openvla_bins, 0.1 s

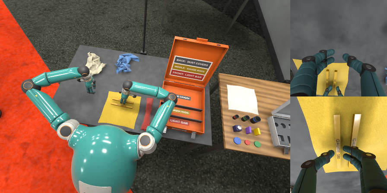R -173 24 1201, -25 42 87, -18 87 -47, 21, tips 0 -19 146, 12 18 146, -12 18 147. L -401 -54 1158, -4 46 89, 16 -87 46, 20, tips 0 19 146, 12 -18 146, -12 -18 147. Base. Camera 1124, 5 -46 -89

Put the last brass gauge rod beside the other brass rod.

128 129 127 127 130 127 49 128 124 128 128 131 128 128 132 128 128 128 128 128 128 128 40 128 128 128 128 128 128 128 128 128 128 128 128
